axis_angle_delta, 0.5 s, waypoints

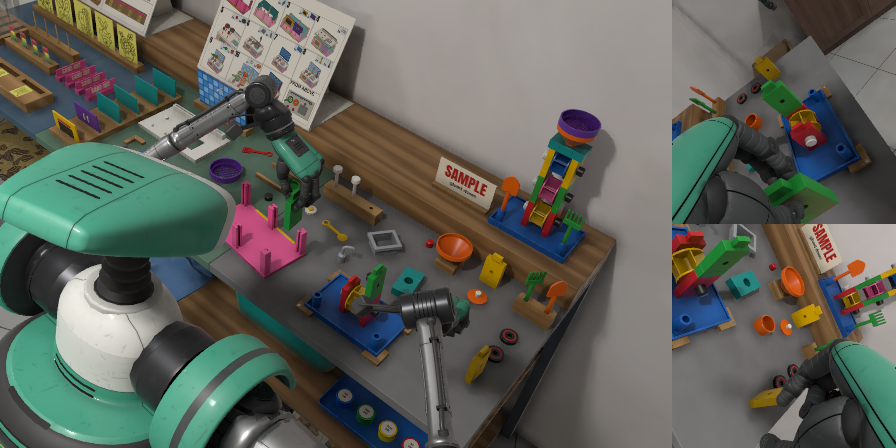R 440 -312 194, 10 -24 -97, 91 42 -1, 14, tips 15 26 124, 15 68 126, 6 43 74, -9 40 66, -21 39 59. L 522 81 213, 0 1 -100, -9 100 1, 9, tips 15 -35 124, 23 -58 125, 6 -58 125, -10 -42 56, -22 -42 51. Base. Camera -253 -555 1079, 61 42 -67, 64 -77 10

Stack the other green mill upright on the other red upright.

right position: 0.0 0.0 0.0; rotation: 0.98 0.09 0.19 0.1; gripper: 1.5; thumb: 0.0 0.0 0.0; index: 0.0 0.0 0.0; middle: 0.0 0.0 0.0; ring: 0.0 0.0 0.0; little: -0.1 0.0 -0.1
left position: 0.7 -12.2 -2.0; rotation: -0.02 -0.11 -0.99 4.0; gripper: 0.0; thumb: 0.1 -2.0 -0.8; index: -0.2 1.1 -0.4; middle: -0.1 0.9 -0.4; ring: 0.0 0.0 0.0; little: 0.1 0.0 0.0
base: 0.0 0.0 0.0
